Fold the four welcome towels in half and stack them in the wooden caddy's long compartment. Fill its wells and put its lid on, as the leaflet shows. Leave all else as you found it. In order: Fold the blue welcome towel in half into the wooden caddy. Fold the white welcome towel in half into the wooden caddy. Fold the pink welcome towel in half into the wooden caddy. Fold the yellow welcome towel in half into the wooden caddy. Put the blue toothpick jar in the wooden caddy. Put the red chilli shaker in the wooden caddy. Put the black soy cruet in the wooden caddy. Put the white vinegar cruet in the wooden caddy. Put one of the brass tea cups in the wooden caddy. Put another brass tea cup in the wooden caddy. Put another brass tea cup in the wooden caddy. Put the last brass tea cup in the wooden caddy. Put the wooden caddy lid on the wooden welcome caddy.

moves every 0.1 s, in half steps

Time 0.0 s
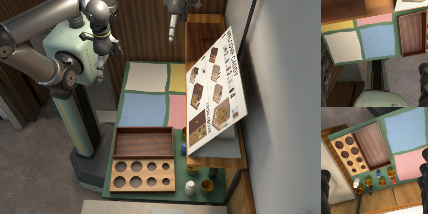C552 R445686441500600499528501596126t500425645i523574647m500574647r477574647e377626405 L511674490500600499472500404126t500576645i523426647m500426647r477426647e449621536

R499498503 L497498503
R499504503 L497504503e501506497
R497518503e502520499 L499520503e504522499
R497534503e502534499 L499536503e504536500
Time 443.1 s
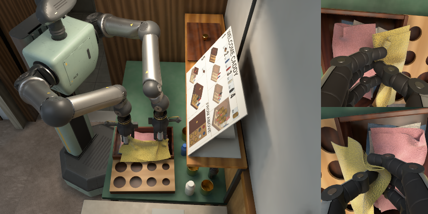C552 R454788422500600493499507600000t500496641i523499643m500512648r477501643e411677381 L496782424500600492501492400000t500508642i523507642m500493649r477507643e481688500

R497502510504500500500 L497504514504500500500
R498502507 L497502510
hold
hold
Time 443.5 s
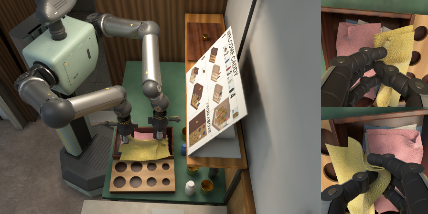C552 R454789423500600495499505600000t500496641i523499643m500512648r477501643e411678381 L495782426500600494501494400000t500508642i523507642m500493649r477507643e481688500

hold
R497498503 L500500504
R498498505502500499500 L498500507502500499500
R498500507 L499502509
R498500507504500500500 L497502510504500500500
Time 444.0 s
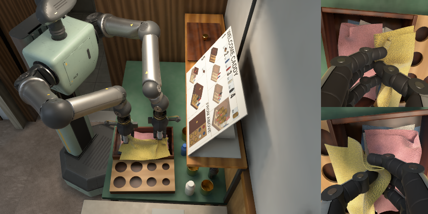C552 R454789424500600496499504600000t500496641i523499643m500512648r477501643e411678380 L495783427500600496501496400000t500508642i523507642m500493649r477507643e481688500

R499500509 L498504511504500500500
R499502509504500499500 L498504511504500500500
R499502509504500499500 L499504513504500500500
R499502509504500500500 L499504513504500499500
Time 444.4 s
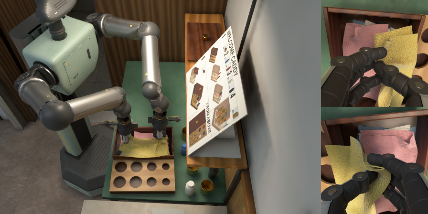C552 R454790425500600499500501600000t500496641i523499643m500512648r477501643e410679379 L495784429500600499501499400000t500508642i523507642m500493649r477507643e481688499

R499502509504500500500 L500504513504500499500
R499502509504500500500 L500504513504500500500
R499502509504498499500 L498504511504502500500
R498502507504498499500 L498506511504502500500
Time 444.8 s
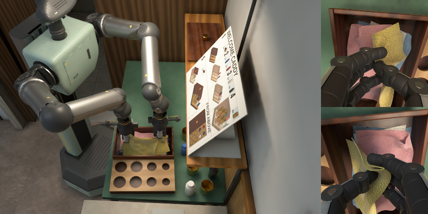C552 R454791427500600503499497600000t500496641i523499643m500512648r477501643e410681378 L495785431500600503500503400000t500507642i523507642m500493649r477507643e480689499

R496504508504500500500 L500506511504500500500
R499504509504500500500 L500506511504500500500
R500502511504500500500 L498506511504500499500
R499502509504500500500 L498506511504500499500
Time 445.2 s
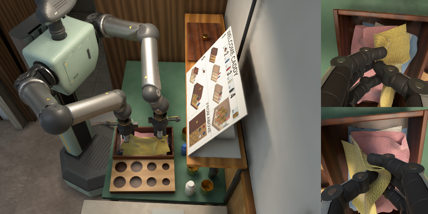C552 R454792428500600506499494600000t500496641i523499643m500512648r477501643e409682377 L495787433500600506501506400000t500507642i523507642m500493649r477507643e480689498

R499504509504500499500 L498506511504500500500
R499504509504500499500 L499506509504500500500
R499504509504500500500 L499508509504500500500
R499504509504500500500 L500508511504500500500
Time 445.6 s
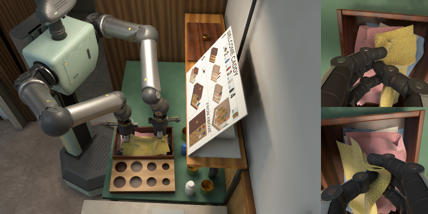C552 R454793430500600509499491600000t500496641i523499643m500512648r477501643e409684376 L495789435499600510501510400000t500507642i523507642m500493649r477507643e479690496

R499504509504500500500 L500506511504500499500
R499504509504500499500 L499506509504500499500
R499504509504500499500 L499508509504500500500
R499506509506500500500 L499508509504500500500
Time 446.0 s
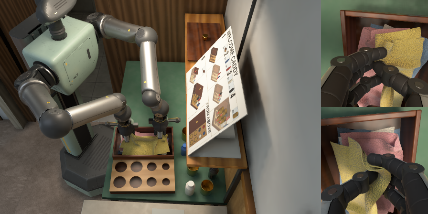C552 R454794431500599513499487599000t500496641i523499643m500512648r477501643e409685376 L495791436500599513500513401000t500507642i523507642m500493649r477507643e478692495

R499506509 L499508509506500500500
R499506509504500500500 L499508509
R499504509504500500500 L499508509504500499500
R500504506504500500500 L499508509504500499500
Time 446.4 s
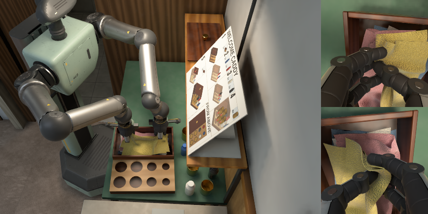C552 R454796433500599517499483599000t500496641i523499643m500512648r477501643e408687375 L496793438500599516501516401000t500507642i523507642m500493649r477507643e477693493

R500504506504500499500 L498508507504500500500
R498506507504500499500 L501508508504500500500
R499506509504500500500e502504499 L499510509504500500500
R501504508504500500500 L498508507504500500500
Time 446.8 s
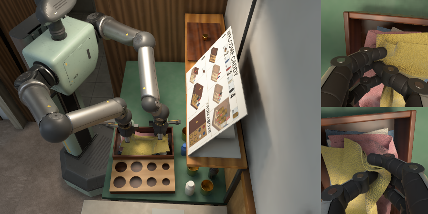C552 R454797434500598520499480598000t500496641i523499643m500512648r477501643e408689374 L496795439499598520501520402000t500507642i523507642m500493649r477507643e476695491

R501504508504500499500 L499508509504500499500
R498506507504500499500 L501510508504500499500
R498506507504500500500 L498510507504500500500
R498504507504500500500 L498510505504500500500
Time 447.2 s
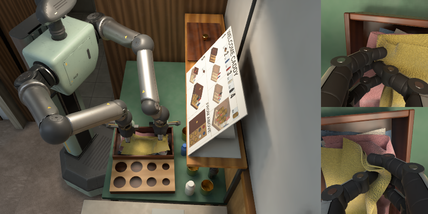C552 R454799435500597523499477597000t500496641i523499643m500512648r477501643e408690373 L496797440500597523501523403000t500507642i523507642m500493649r477507643e474697489

R498506507504500500500 L498510507504500500500
R498506507504500500500 L500508506504500499500
R500506506504500499500 L500508506504500499500
R500506506504500499500 L498510507504500500500
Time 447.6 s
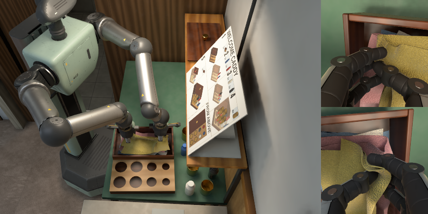C552 R454801436500596526499474596000t500496641i523499643m500512648r477501643e407692372 L496800440500596526501526404000t500507642i523507642m500493649r477507643e472699486

R498506507504500500500 L498510507504500500500
R498506505504500500500 L498508505504500499500
R500504504 L500506504
R500502504502500499500 L498506505502500499500
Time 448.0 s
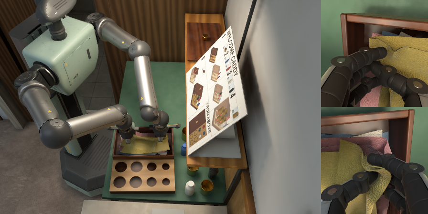C552 R454802437500596529499471596000t500496641i523499643m500512648r477501643e407694371 L496802441500596529501529404000t500503640i523507642m500496648r477509642e471702484

Lt500492497i500501501r500501500
Li500501500
L499498503
Lt500492496
Li500501500
Lt500492496
Rt500508496i500501500m500487495r500499500 L499496503t500494497i500499501m500515493r500498501
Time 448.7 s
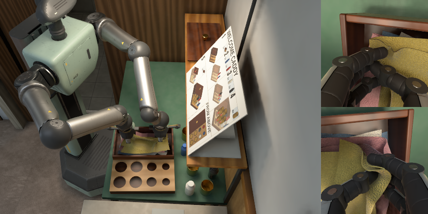C552 R454802437500596529499471596000t500496641i523499643m500512648r477501643e407694371 L496802441500596529501529404000t500502640i523508642m500494649r477510642e470702483

R498498501498500501500t500498500i500509502m500495497r500507502 L498494501498500501500t500503501i500488503m500503496r500488503
R500496500t500486503i500518504m500505499r500516503 L499494498t500515504i500481503m500491497r500475504
R500496500497500499500t500481504i500520504m500509499r500520503 L499494498498500501500t500520505i500477503r500472504
R499496503497500499500t500480503i500515502m500511499 L497492499497500499500i500479503m500488499r500480503
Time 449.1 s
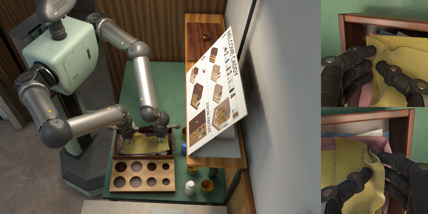C552 R454802437500596528499472596014t500485644i523516646m500517647r477516646e407694372 L496801440500596528501528404009t500515643i523490645m500488646r477487646e470702483

R499496503t500488502m500507500 L497490499497500499500m500490500r500488501
R499494503496502501500t500495501 L498492501496500501500i500492501
R499492503r500501500 L498492501m500496500
R500492504497500499500 L499490503497500499500
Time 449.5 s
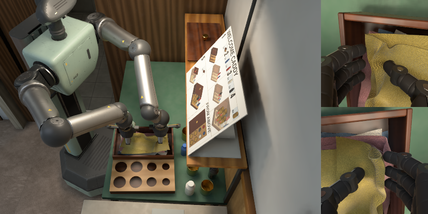C552 R454801437500596526500474596027t500477645i523521646m500521647r477521647e408693372 L496800439500596526500526404025t500522645i523479647m500479646r477479646e471701484

R498492505497498499500 L499490503497500499500
R498490507 L499490503
R499490509496500501500 L499490503498500501500
R498492507 L499490503
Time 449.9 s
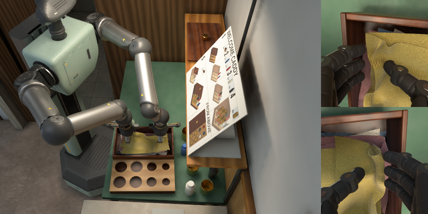C552 R454799438500597524499476597027t500477645i523521647m500521647r477521647e408692373 L496798439500597525500525403026t500522645i523479647m500479647r477479646e472699486

R500494504 L500494504497500499500
hold
hold
hold
R498496505497500499500 L499494503498500501500
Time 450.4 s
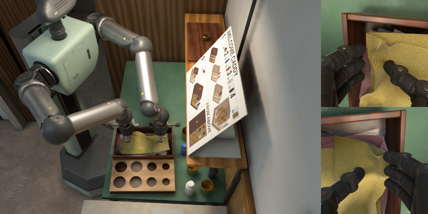C552 R454799438500597524499476597027t500477645i523521647m500521647r477521647e409691373 L496798439500597524501524403026t500522645i523479647m500479647r477479646e472698487

R499494509496500500500 L499490503496500501500
R499490513492500501500 L500486504492500501500
R499486513489500500500 L498484505489498500500
R499484513489500500500 L500480504487498500500
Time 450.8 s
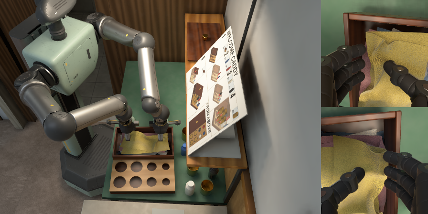C552 R454797439500598519499481598027t500477645i523521647m500521647r477521647e411689376 L496795439500598519501519402026t500522645i523479647m500479647r477479646e476695491

R497482510487500500500 L499478503487500500500
R498480507487500500500 L497476499487500500500
R500480504487500500500 L497476499487500500500
R499478503489500500500 L498478501487500500500
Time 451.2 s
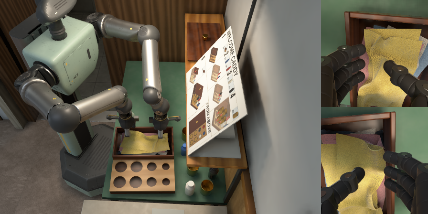C552 R454793440500600510499490600027t500477645i523521647m500521647r477521647e415684381 L496791438500600510501510400026t500522645i523479647m500479647r477479646e481691499

R498478501489500500500 L499478498487500500500
R497480499489500500500 L499478496489500500500
R497482499489500500500 L499480498491500499500
R497486499 L497486499494500500500
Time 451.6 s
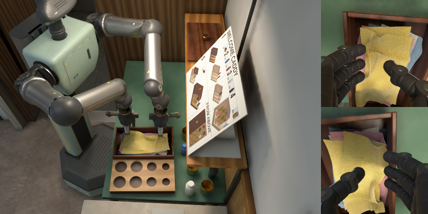C552 R454789439501600502499498600027t500477645i523521647m500521647r477521647e416680385 L496786437500600502501502400026t500522645i523479647m500479647r477479646e484688505

R499490498496500500500 L499490498496500501500
L498494501498500501500
L499498503
hold
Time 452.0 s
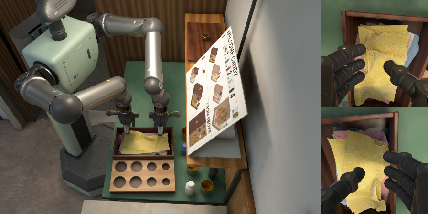C552 R454788439501600500499500600027t500477645i523521647m500521647r477521647e417679386 L496785437499600500501500400026t500522645i523479647m500479647r477479646e485688506

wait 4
R498500501 L498498501
hold
hold
hold
R496500500503500501500e497498499
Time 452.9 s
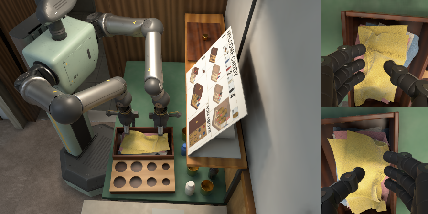C552 R454788439501600500499500600027t500477645i523521647m500521647r477521647e417679386 L496785436499600500501500400026t500522645i523479647m500479647r477479646e484688506

R493504498504500500500
R490508495508502499500
R486512492511502500500
R486514492513500500500
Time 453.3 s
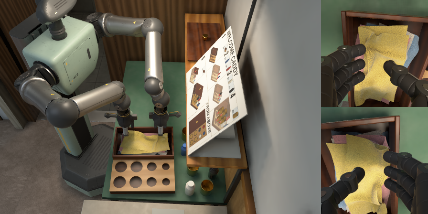C552 R452790438500600506500494600027t500477645i523521647m500521647r477521647e413681381 L496785437499600500501500400026t500522645i523479647m500479647r477479646e485688506

R486516492515500499500
R488520492515500501500
R488520492515500501500
R492520495515500501500
